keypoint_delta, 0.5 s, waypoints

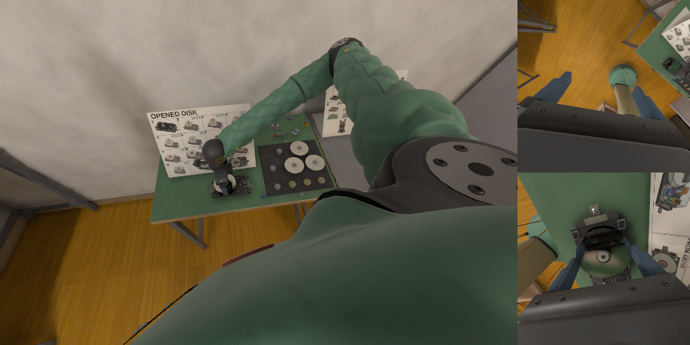R -144 709 394, 0 100 0, -15 0 99, 94. L -677 128 86, 0 100 0, 85 0 52, 110. Base. Head -32 58. Camera 770, 0 85 53, 100 -1 0

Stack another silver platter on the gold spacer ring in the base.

R500518500498500510501500491 L500500500 B500500500 E501500
